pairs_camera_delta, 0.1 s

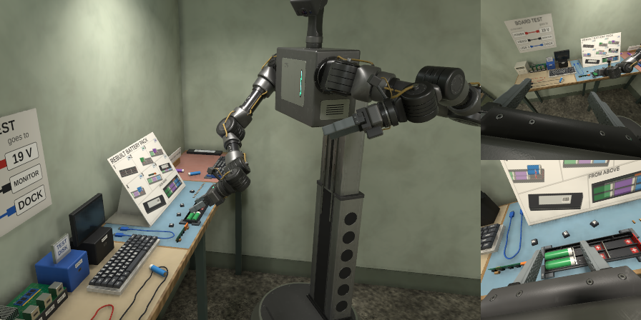R -176 178 1509, -80 50 32, 18 -31 93, 73. L 226 -69 949, -89 31 33, 36 3 93, 110. Base. Camera 703, 0 -95 -31

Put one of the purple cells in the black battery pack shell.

R: position x=-17 y=-21 z=+37 rotation rx=+0.0 ry=-0.5 rz=-0.2 grip=-33 | L: position x=+1 y=+1 z=-1 | base forward=+0 left=+0 turn_left=+0.0
